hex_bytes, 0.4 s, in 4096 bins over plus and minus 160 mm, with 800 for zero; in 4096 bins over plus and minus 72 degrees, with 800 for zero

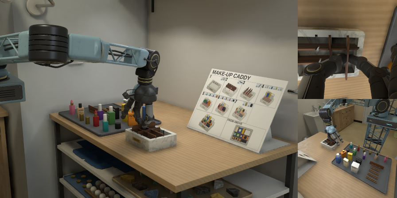R -32 468 1584, -7 99 13, -56 -14 81, 0, tips 0 -12 176, 30 103 173, 0 10 177, -30 96 176. Camera 544, 0 22 97, 100 1 0

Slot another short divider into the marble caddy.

8077E989D800800800FFF800800800800800800800800800800800800
